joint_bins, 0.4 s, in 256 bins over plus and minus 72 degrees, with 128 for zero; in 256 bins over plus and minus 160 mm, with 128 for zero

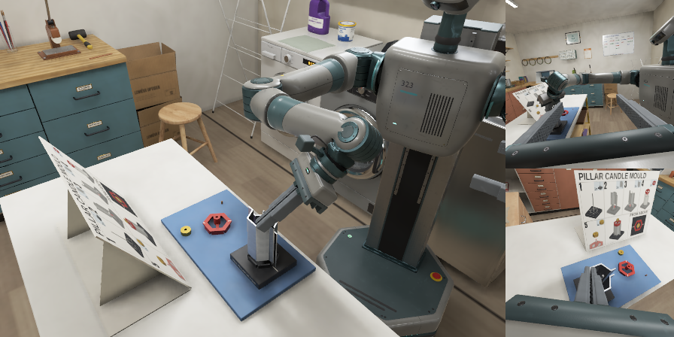R joints 93 14 -82 87 -129 116 106, 747 -125 1027, 47 -49 -73, -71 -70 0, 2. L joints 48 40 -3 103 -47 87 -32, 516 216 1188, -14 -99 -7, -99 14 5, 128. Torso joints 627. Base. Camera 1208 202 1567, -65 -50 -58, -61 80 -1

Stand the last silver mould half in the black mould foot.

131 129 121 130 133 124 133 0 128 128 128 128 128 128 128 255 129 128 128 128
